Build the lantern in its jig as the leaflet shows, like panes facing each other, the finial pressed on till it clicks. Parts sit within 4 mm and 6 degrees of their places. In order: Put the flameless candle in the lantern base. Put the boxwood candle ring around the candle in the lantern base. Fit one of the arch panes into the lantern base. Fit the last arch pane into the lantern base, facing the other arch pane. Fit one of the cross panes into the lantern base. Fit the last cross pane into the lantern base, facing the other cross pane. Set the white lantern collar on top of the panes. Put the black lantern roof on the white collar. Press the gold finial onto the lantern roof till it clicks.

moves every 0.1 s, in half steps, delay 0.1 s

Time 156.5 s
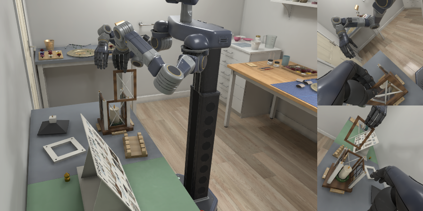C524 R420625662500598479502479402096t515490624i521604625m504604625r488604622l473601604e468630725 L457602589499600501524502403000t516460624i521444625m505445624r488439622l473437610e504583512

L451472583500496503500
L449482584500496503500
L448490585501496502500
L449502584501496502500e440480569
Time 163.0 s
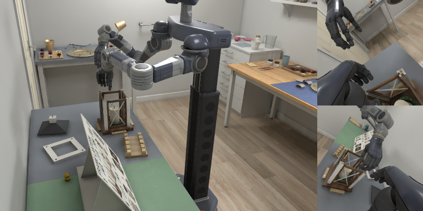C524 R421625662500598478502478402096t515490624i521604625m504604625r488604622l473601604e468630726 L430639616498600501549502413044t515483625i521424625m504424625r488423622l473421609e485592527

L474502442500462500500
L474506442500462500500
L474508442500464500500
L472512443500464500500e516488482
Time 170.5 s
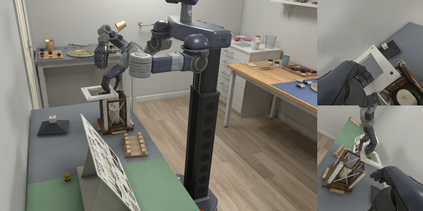C524 R420625662500598478502478402096t515490624i521604625m504604625r488604622l473601604e468630725 L443635603496600500594504533022t515470623i521433625m504433625r488434622l472434609e480582534

L572508573500510500500e462502564
L555520556500508500500
L535526534500506500500
L517518512
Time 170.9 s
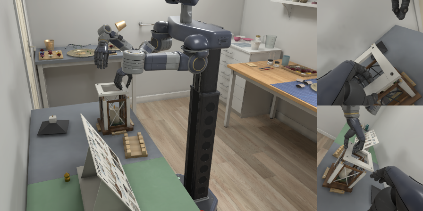C524 R420625663500598478502478402096t515490624i521604625m504604625r488604622l473601604e467630726 L455639616496600500596504527022t515470624i521433625m504433625r488434622l472434609e473584546

L508506501
L503500498
hold
hold
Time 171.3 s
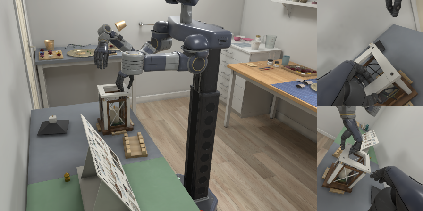C524 R420625662500598479502479402096t515490624i521604625m504604625r488604622l473601604e467630725 L455640616496600500596504527022t515470624i521433625m504433625r488434622l472434609e473585546

hold
L503508500500494500500
L501514502499490498500
L501510502499492498500
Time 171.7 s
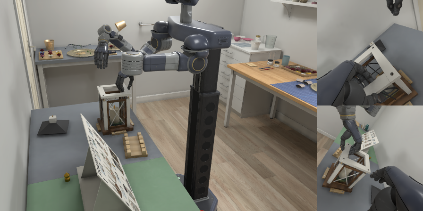C524 R420625662500598478502478402096t515490624i521604625m504604625r488604622l473601604e467630726 L455642616497600500595503530022t515470624i521433625m504433625r488434622l472434609e472586548

hold
hold
hold
L503504498501500502500
L503510498503500500500
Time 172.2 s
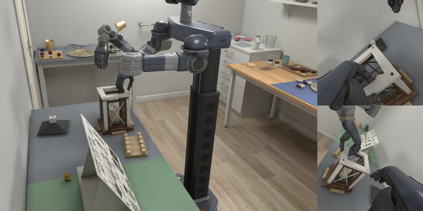C524 R420625662500598478502478402096t515490624i521604625m504604625r488604622l473601604e467630726 L455642616497600499595503532022t515470624i521433625m504433625r488434622l472434609e472586548

L502512499
L502512499
hold
L504502499
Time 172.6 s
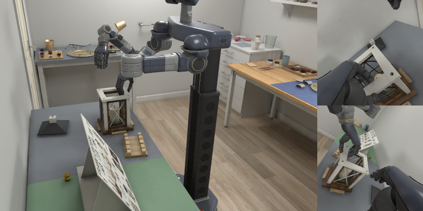C524 R420625662500598478502478402096t515490624i521604625m504604625r488604622l473601604e467630726 L455645616498600500595502532022t515470624i521433625m504433625r488434622l472434609e472588548

hold
hold
R484506480502510499500t500506500i500497500m500495500r500496500l500496502 Lt500478492i499513496m501506498r500505498
R462514459503522498500t500514500i500489500m500487500r500489500l500490505 Lt500492498i500504499m500502499r500502499
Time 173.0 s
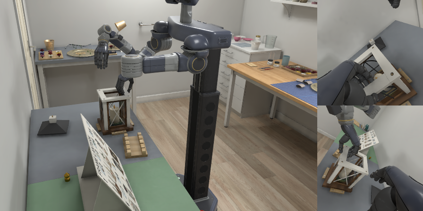C524 R420625662500598479501479402096t515490624i521603625m504604625r488604622l473601604e467630725 L455645616497600500595502532022t515470624i521433625m504433625r488434622l472434609e472588548

R449518443505530496500t500513500i500488500m500487500r500488500l500489505e475494482 Lt500501500i500499500m500499500r500499500l500499500
R444520437505536496500t500513500i500489500m500488500r500489500l500489503e473492478 L503494498t500502500i500498500m500498500r500498500l500497500
R442522434506538498500t500512500i500488500m500488500r500489500l500490501e469494474 L503474498501504502500t500503500i500497500m500497500r500497500l500496500
R441524432504538499500t500507500i500489500m500490500r500488500l500497500e465494472 L504450492500510503500t500504500i500496500m500496500r500496500l500495500
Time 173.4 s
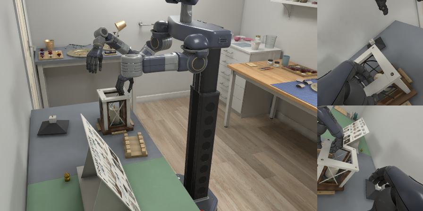C524 R408630650499598482477483404067t515506624i521589625m504588625r488590622l473586610e460629720 L455644616497600501595502531027t515473624i521431625m504431625r487432622l472433609e472587547

R441524432503536498500t500505500i500495500m500495500r500495500 L504444476500520503500t500510500i500492500m500492500r500490500l500489500
R442524434503536498500m500499500r500496500l500499499 L507452461501530504500i500494500m500494500
R442526434506538498500t501512500i500495500m500498500 L509462447502534506500e563482403
R441528432506538498500t500503500i500498500m500499500 L508470440502536506500r500499499e583488393
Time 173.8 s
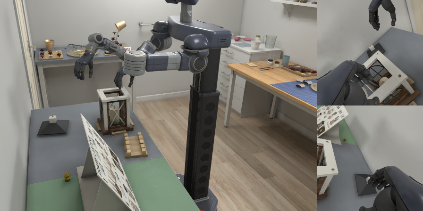C524 R394636636497599486451487414053t515513624i521582625m504581625r488582622l473583609e452627712 L456633610495600502599505514043t515482624i521424625m504424625r487423622l472422609e481581532

R442528434504538499500t501512498i500492499m500495499 L508478437502536506500
R443530435504538499500t500495500i500501500m500499500 L508482437502534506500
R442532437506538498500m500501500 L510486436501534504500
R442534437506536498500t499492501m500502501 L509488434501536504500
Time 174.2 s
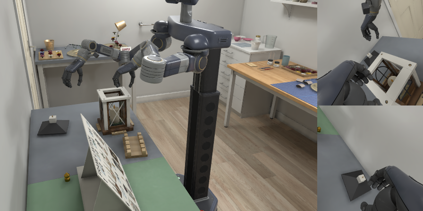C524 R381642622497600491429492430043t516519624i521577625m504578625r488581622l473582609e443624700 L457629597491599505599509488044t515483624i521423625m504424625r487423621l472421609e505584511

R443536438504536499500e465478428 L508488433502536506500e637532444
R444542440503538498500e469478423 L508490433502534506500e631532462
R447544443503538498500e474480413 L507492435502534506500e616536479
R448550444506538498500e481478405 L507492435502536506500
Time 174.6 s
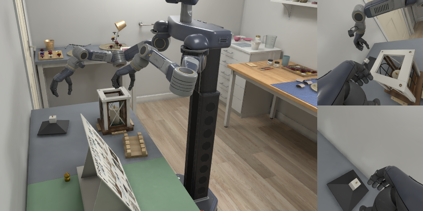C524 R368651608499600495412496452050t515514624i521579625m504580626r488581622l473582609e436620683 L458627582489599509592513462044t515483624i521423625m504424625r487423621l472421609e533592502

R453558451506538498500 L506494434501536507500
R460566460504536499500 L506496434499536506500
R476562476503528500500 L507496435499536506500
R490552490503518500500 L508496440501536507500
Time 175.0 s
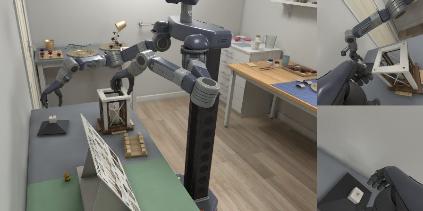C524 R359665598500600500403500477050t515514624i521579625m504580626r488581622l473582609e435617664 L459625567488598513578518440044t515483624i521423625m504424625r487423621l472421609e548602503

R497530500 L508496453501530504500
L505498465500522503500
R501500504 L502498483500512503500
hold
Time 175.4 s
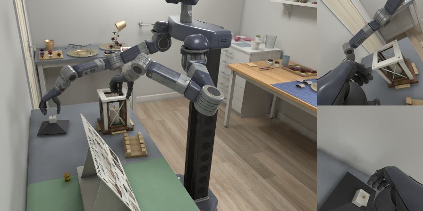C524 R358670597500600501402500482050t515514624i521579625m504580626r488581622l473582609e436617662 L460625557487598517564522426044t515483624i521423625m504424625r487423621l472421609e549608504

R502498503
hold
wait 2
L501500504
hold
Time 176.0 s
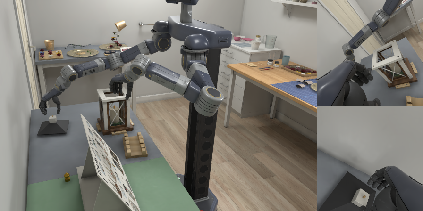C524 R358670597500600501402500482050t515514624i521579625m504580626r488581622l473582609e436617662 L460625557487598517564521426044t515483624i521423625m504424625r487423621l472421609e549608504

L501500504
hold
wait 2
R502518503498500501500
R504538502
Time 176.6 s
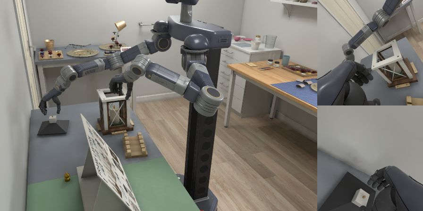C524 R358671597500600500402500482050t515514624i521579625m504580626r488581622l473582609e437618662 L460625557487598517564521426044t515483624i521423625m504424625r487423621l472421609e549608504

R504546502
R501538502
R501520502
hold
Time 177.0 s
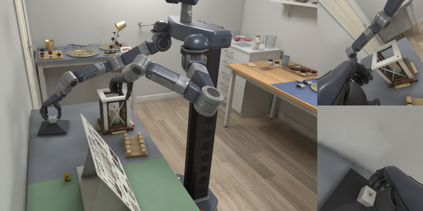C524 R358680597500600500402500482050t515514624i521579625m504580626r488581622l473582609e438621660 L460625557487598517564521426044t515483624i521423625m504424625r487423621l472421609e549608504

hold
hold
R502500503
hold
R502500503
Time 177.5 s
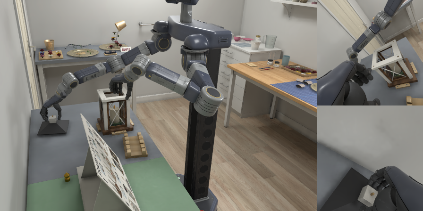C524 R358680597500600500402500482050t515514624i521579625m504580626r488581622l473582609e438621660 L460625557487598517564521426044t515483624i521423625m504424625r487423621l472421609e549608504

hold
hold
Rt501508500i500493500m500493500
Rt502512500i502495501m499494502
Ri501495501m499494502
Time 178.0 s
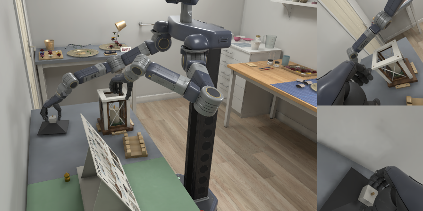C524 R358680597500600500402500482040t516520625i521575626m504575626r488581622l473582609e438621660 L460625557487598517564521426044t515483624i521423625m504424625r487423621l472421609e549608504

Ri501495501m500494502
Rt500504500i500495501m500493500
Rt500505500i500495501m501492500
Rt500506499i500495500m500491498
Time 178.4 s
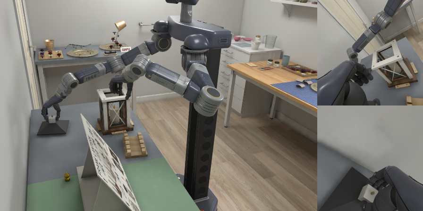C524 R358680597500600500402500482031t517524625i522571627m503570628r488581622l473582609e438621660 L460625557487598517564521426044t515483624i521423625m504424625r487423621l472421609e549608504

Rt500508498i499495500m501490497
Ri499493499m500491497
Rt499509498i499494500
Rt499511498
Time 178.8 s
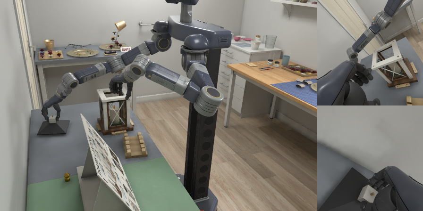C524 R358680597500600500402500482030t517523625i521568628m503567628r488581622l473582609e438621660 L460625557487598517564521426044t515483624i521423625m504424625r487423621l472421609e549608504

Rt499513497m501493498
hold
hold
R502480503
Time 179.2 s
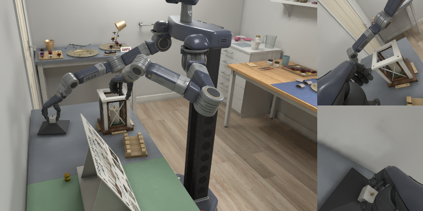C524 R358680597500600500402500482029t516524625i521568628m503568628r488581622l473582609e438621660 L460625557487598517564521426044t515483624i521423625m504424625r487423621l472421609e549608504

R502462503
R500450503
R501452502e492480506
R502468503e493484503 L502498503
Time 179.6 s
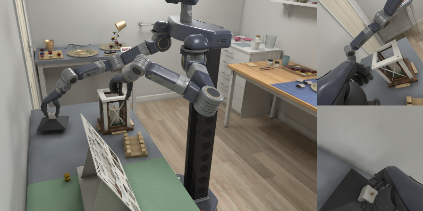C524 R358671597500600500402500482029t516524625i521569628m504568628r488581622l473582609e436618662 L460625557487598517564521426044t515483624i521423625m504424625r487423621l472421609e549608504

R502488503e497492500
Le496490498
hold
hold
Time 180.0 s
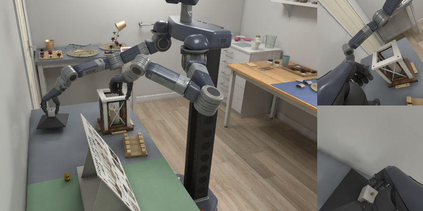C524 R358670597500600500402500482029t516524625i521569628m504568628r488581622l473582609e436617662 L460625557487598517564521426044t515483624i521423625m504424625r487423621l472421609e549607504

hold
hold
R502496503
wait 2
R505464503
R512430503498498501500
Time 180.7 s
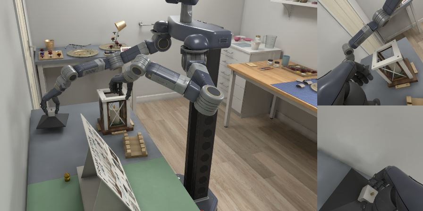C524 R358669597500600500402500482029t516524625i521569628m504568628r488581622l473582609e436617663 L460625557487598517564521426044t515483624i521423625m504424625r487423621l472421609e549607504

R522408505498494501500
R535402508500494500500
R549402510500494500500e489476532
R563410511500494500500e490478536
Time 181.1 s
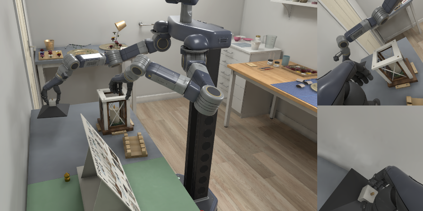C524 R363650598499600499402499479029t516524625i521569628m504568628r488581622l473582609e433613670 L460625558487598517564521426044t515483624i521423625m504424625r487423621l472421609e549607504

R574420513500494500500
R584430512499494498500
R592438513499492498500
R598448517e500496526
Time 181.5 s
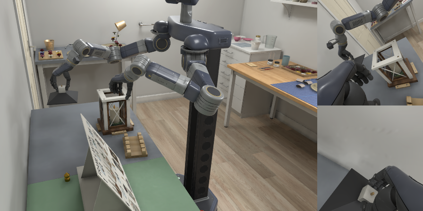C524 R380633600498600498403498474029t516524625i521569628m504568628r488581622l473582609e433611678 L460625558487598517564521426044t515483624i521423625m504424625r487423621l472421609e549607504

R602458518500494497500e502500522
R605466516500492497500e502502516
R607474515500494500500e502504512
R608480516500494500500e502504506
